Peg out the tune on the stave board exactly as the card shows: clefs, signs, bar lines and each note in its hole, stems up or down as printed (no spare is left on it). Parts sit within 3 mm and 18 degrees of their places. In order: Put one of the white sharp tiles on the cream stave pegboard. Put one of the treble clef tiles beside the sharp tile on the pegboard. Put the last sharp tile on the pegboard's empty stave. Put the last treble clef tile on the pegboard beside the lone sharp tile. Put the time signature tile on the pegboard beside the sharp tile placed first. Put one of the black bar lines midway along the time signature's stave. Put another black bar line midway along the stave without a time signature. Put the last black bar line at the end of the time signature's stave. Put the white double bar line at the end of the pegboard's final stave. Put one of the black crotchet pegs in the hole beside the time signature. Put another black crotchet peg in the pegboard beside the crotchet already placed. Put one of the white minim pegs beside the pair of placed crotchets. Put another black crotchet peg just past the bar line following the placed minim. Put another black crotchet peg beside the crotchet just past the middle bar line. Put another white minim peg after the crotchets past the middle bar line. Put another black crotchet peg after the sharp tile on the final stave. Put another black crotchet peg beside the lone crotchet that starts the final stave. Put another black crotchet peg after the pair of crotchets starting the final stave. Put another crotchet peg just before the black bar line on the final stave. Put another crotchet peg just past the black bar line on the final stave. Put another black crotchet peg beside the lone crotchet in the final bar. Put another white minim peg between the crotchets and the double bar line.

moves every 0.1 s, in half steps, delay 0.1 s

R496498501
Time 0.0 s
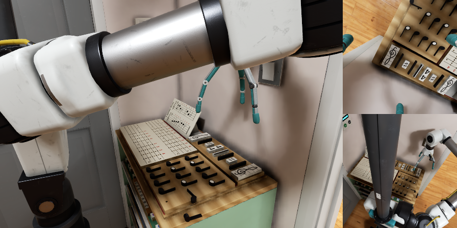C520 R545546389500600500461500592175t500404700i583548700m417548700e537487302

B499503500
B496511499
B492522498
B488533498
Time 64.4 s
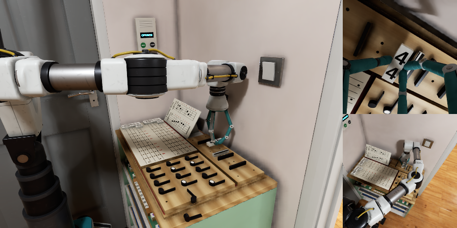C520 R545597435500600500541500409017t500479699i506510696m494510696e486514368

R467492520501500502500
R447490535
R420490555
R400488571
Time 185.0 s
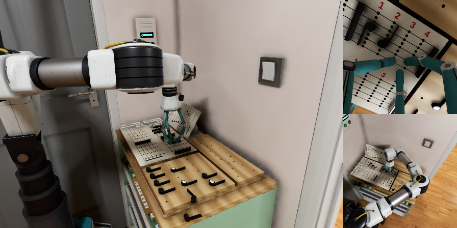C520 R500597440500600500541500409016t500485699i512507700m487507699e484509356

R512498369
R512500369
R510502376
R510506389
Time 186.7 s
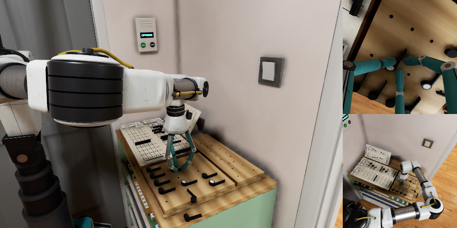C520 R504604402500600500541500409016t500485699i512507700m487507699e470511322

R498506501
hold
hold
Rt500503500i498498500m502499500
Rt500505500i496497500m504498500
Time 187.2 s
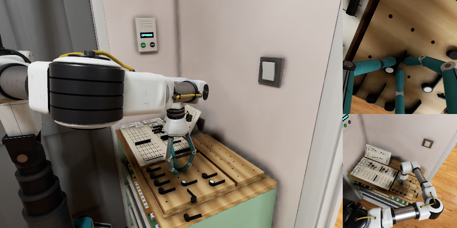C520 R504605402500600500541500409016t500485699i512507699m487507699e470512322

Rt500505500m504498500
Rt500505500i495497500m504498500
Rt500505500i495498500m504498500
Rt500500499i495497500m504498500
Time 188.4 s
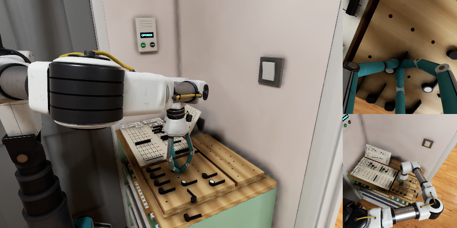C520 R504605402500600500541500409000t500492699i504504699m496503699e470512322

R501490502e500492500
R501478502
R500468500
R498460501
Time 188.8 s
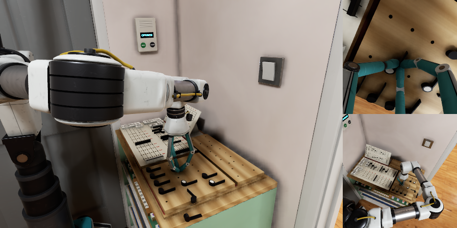C520 R504604402500600500541500409000t500492699i504503699m496503699e470511322

R498460501
R499470503
R496484501498500501500
hold
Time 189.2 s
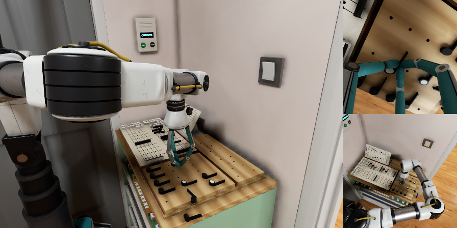C520 R504598402500600500541500409000t500492699i504504699m496503699e470509321

hold
hold
R498496507
R499494515
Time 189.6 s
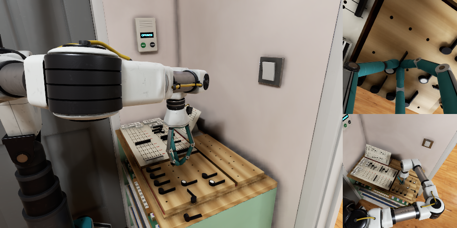C520 R504598402500600499541500409000t500492699i504504699m496503699e470509322

R500492536
R501492559500498500500
R501490589
R501490612e547494592
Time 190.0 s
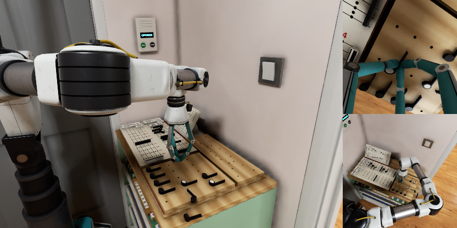C520 R505597408500600500541500409000t500492699i504504699m496503699e472508326

R502490628500498500500
R502492633500496500500
R503496630
R501502620
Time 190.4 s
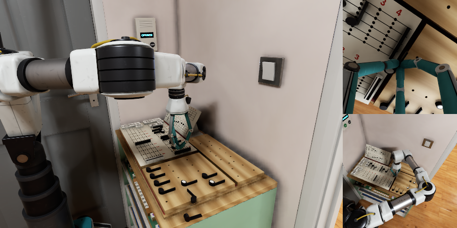C520 R505596429499600499543500410000t500492699i504504699m496503699e480508343

R499508596500498500500
R499512570
R499514540
R498514520
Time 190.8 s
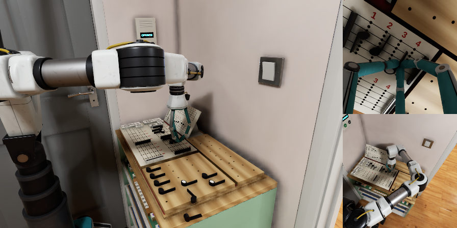C520 R506598445499600499544499410000t500492699i504504699m496503699e485509360

R498510507
R498506501
R498502501
hold
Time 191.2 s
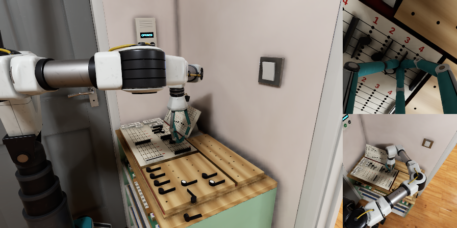C520 R506600447499600499544500410000t500492699i504504699m496503699e485510362

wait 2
R498500501
R499502498
R499506498
R497508499
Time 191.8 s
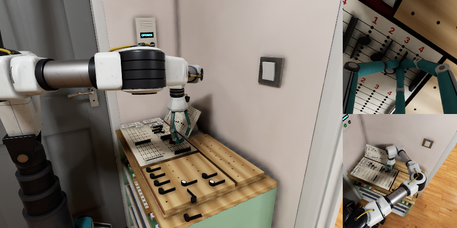C520 R506600446499600499544500410000t500492699i504504699m496503699e485511362

R496512501
R496512501
R496510501
hold
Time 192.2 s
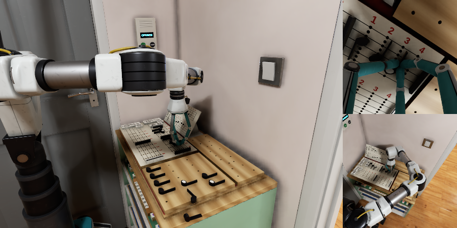C520 R506602446499600499544500410000t500493699i504504699m496504699e485512362

hold
hold
Rt500507497i491494496m509494496
Rt500499500i500499500m500499500
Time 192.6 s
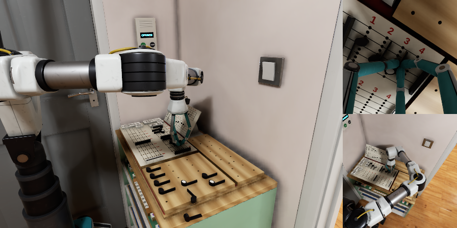C520 R506603446499600499544500410000t500493699i504504699m496504699e485512362

Ri501500500m499500500
Rt500498500i501500500m498501500
Rt500498500i501501500m498501500
Rt500498500i502501500m498501500
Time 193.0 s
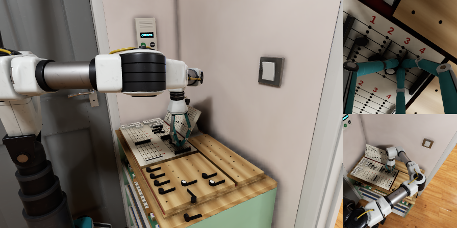C520 R506603446499600499544500410004t500490699i506505700m494505699e485512362

Rt500498500m498501500
Rt500500499
R498492501t500501500
R498482501t500501500
R498472501
R498470501
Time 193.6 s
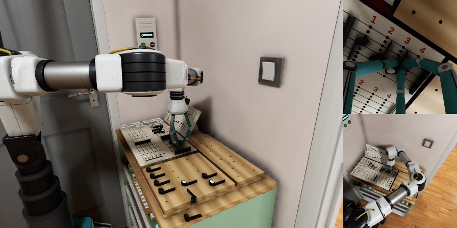C520 R506602446499600499544500410008t500489699i508506700m492506699e485512362

R492476503t500503501i496496500m503497501e500484500
R487484505
R479492507499500498500t500503501m503497500
R473496507501500497500t500505500i497498500m504497500
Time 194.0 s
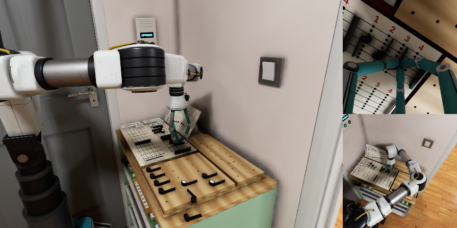C520 R505598446499600499544500410002t500492699i506503700m494504700e485509362

R475498507t500505500
R482500504t500506497i491495496m509495496
R490506501t500507497i490494496m510494496
R494512502500504500500t500505498i491495497m508495497
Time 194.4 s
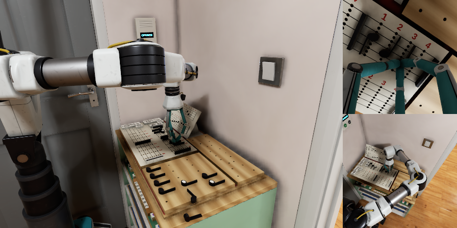C520 R502598447500600500544500410000t500494700i505503700m495503701e485509362

R496516501500506500500
R496520501500506500500i492496497
R497524499498506501500t500506498m508496497
R497524499
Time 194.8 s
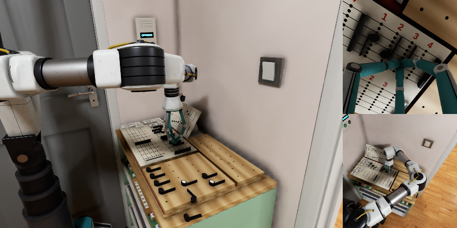C520 R501600448500600500542500409000t500494700i504502700m495503700e485509362

R498520501i493496497m507496497
Rt500505498
R498514501500500500500t500510496i486492494m513492494
Rt500516494i479488491m521488491
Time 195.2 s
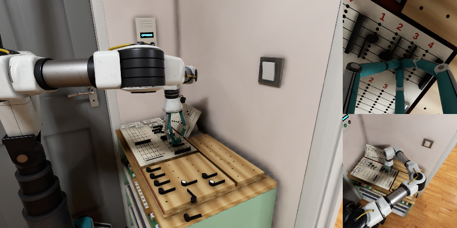C520 R501601448500600500540499408000t500494699i505502699m495503699e485510363

Ri478488490m522488490
Rt500516494
hold
R496510499
R496506499t500515494i479488491m521488491
R496498499t500509496i486492494m514492494
R497490499t500499499i498499498m502499498
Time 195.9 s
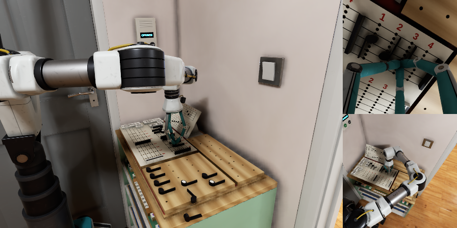C520 R501601448500600500540500408000t500495699i504502699m496502699e485510362

R497482497500498500500t500492500i507504500m493504500
R499476490500494500500t500497501i503502500m497502500
R501478472500482500500t500493501i507504501m493504501
R505484447500468500500
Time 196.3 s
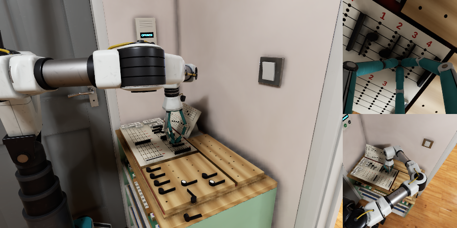C520 R501599446500600500542500409007t500490699i508505699m492505699e485509361

R512490418500448500500
R516492393500434500500
R519496377500422500500
R521496370500418500500e459498389
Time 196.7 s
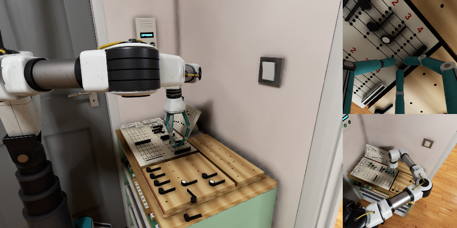C520 R504597432500600500567500426016t500486700i512507700m487507700e482509350

R521498366498414501500
R521496366498414501500
R519498366498414501500
R519498366498414501500
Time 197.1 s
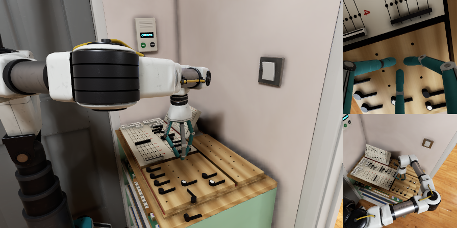C520 R508597409500600500595500467016t500486700i512507700m487507700e475508331

R521498366498414501500
R519500366498414501500
R517502373500418500500
R516504387500426500500
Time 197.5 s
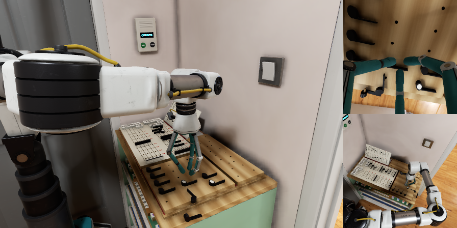C520 R512598386500600500599500517016t500486700i512507700m487507700e465510315

R513506411500442500500
R508506438497458499500
R503506467497476499500
hold
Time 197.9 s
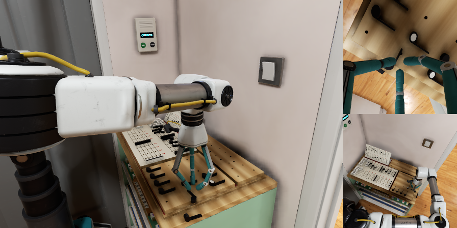C520 R514599371500600500588500548016t500486700i512507700m487507700e457511305

R499500496500496500500
hold
R498498501
hold
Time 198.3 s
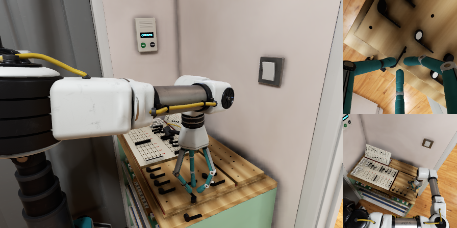C520 R515600370500600500586500551016t500486700i512507700m487507700e456511305

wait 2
R496504501
R497514503498498501500
R497522503
R497526503
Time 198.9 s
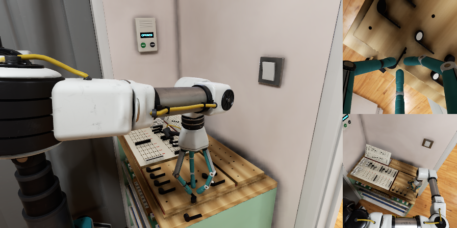C520 R514601370500600500586500551016t500486700i512507700m487507700e456512305

R498520501
R496514501
R498506501
Re499498498
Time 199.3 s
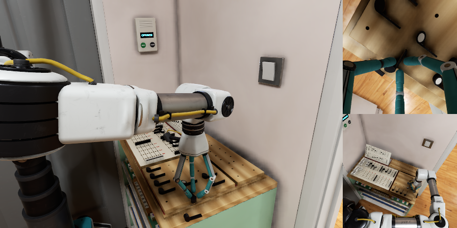C520 R514605370500600499586501551016t500486700i512507700m487507700e457513306

hold
Rt500503500i497499500m503498500
Rt500505500i495498500m505497500
R496498501t500505500
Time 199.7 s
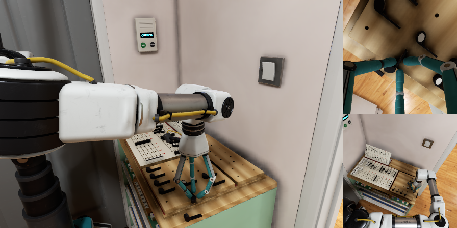C520 R515605370500600499586500551013t500487700i512507700m489506700e457512306

Rt500505500i495497500m505497500
Rt500505500i495497500m505497500
Rt500500499m501499500
Rt500500499i494496499
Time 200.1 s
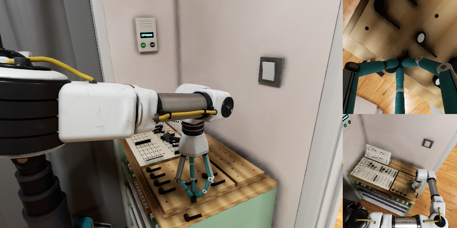C520 R514605370500600499586500551005t500491700i508505701m493504700e457512306

Rt500508497i493495496m508495496
Rt500514496i486491493m516491493
Rt500518493i482489490m521488490
Rt500516494i482488491m519488491
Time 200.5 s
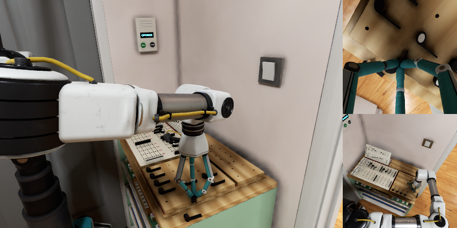C520 R514605370500600499586501551000t500492699i504504699m495504699e457512306

R497494503
R497490503i483488492
R498478505
R497468503
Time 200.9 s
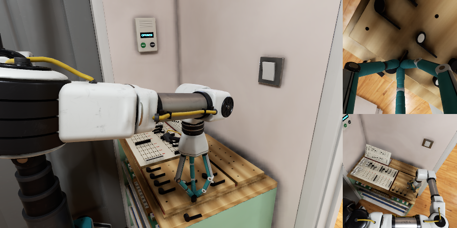C520 R514605370500600499586501551000t500493699i504504699m496504699e457512306

R497460503
R496460501
R498470501
hold
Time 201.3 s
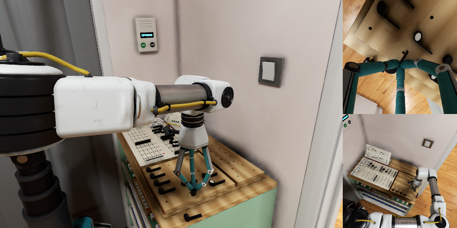C520 R514599371500600499586500551000t500493699i504504699m496504699e456511305

hold
hold
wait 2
R496496506i484488492m519489491
R492494513500504500500
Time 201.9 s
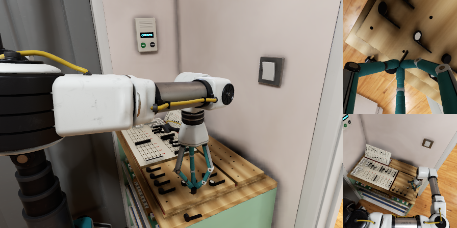C520 R514598371500600499586501551000t500493699i504504699m496504699e456511305

R480492533500512500500m518488491
R468490555500522500500i483489491
R454490582499534498500e526490527
R444490600500544500500
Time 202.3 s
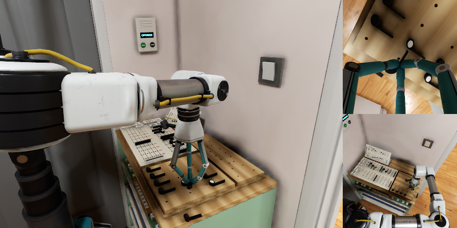C520 R511597377500600499590501544000t500493699i504504699m496504699e458511306

R436490613500548500500
R432492621500550500500
R429496624500552500500
R429496624502552499500e551494573
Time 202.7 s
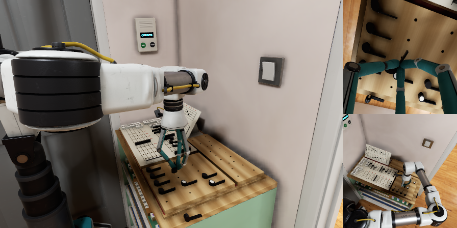C520 R501596396500600499598500518000t500493699i504504699m496504699e465509314

R429498624502554499500e552492582
R430498622502554499500
R431498624501554502500
R431498624501552502500
